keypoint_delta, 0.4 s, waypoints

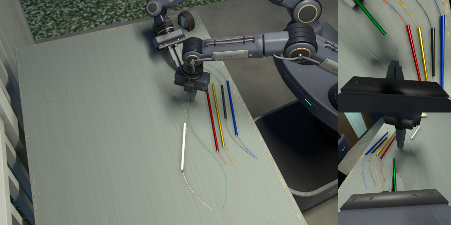R 20 1170 1096, 37 54 -75, -90 0 -44, 8. L 61 1171 938, 0 100 -1, 95 0 -32, 1. Camera 1196, -1 80 60, 100 2 0

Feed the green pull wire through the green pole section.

R512500501486501492493501499 L499500500505500498496500501
